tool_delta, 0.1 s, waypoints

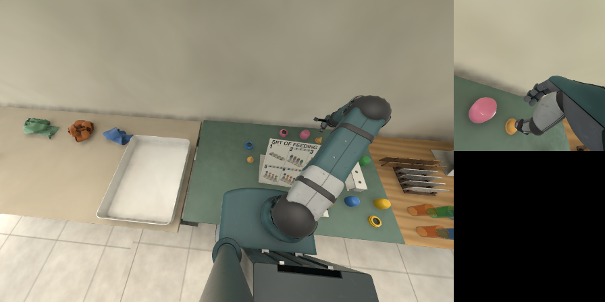R 604 783 575, 5 100 -4, 56 1 83, 41, tips 15 19 124, 24 74 126, 7 75 125. Base. Camera 904, 0 88 47, 100 0 0

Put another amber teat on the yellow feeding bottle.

R471512537499499502501t499499500i500500500m500499500 B500500500
